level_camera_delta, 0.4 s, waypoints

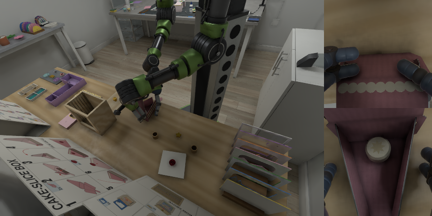R -141 567 524, -42 72 -55, -79 0 61, 115, tips 0 -67 146, 12 65 147, -12 65 147. L -182 560 469, 10 99 8, -66 1 75, 46, tips 0 32 129, 12 -31 130, -12 -30 130. Base. Camera 593, -8 74 67, 99 10 0

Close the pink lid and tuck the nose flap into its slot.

R520491531518503489467t500518499i500482499m500481499 L498500500500499500501t500500500i500500501m500500500 B500500500
